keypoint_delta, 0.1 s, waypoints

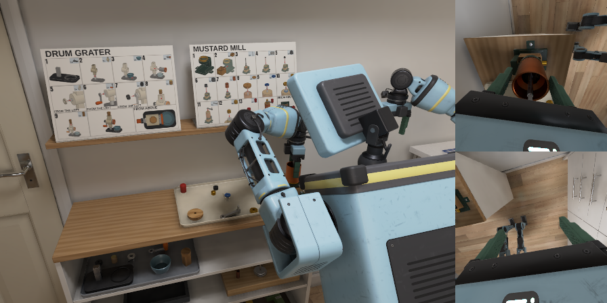R 627 399 1078, 0 100 0, 97 0 26, 110. L 264 554 1067, 0 100 0, 0 0 -100, 73. Base. Camera 674, 0 40 92, 100 1 0

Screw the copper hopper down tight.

R499500499 L500499500500501500500501500 B500500500
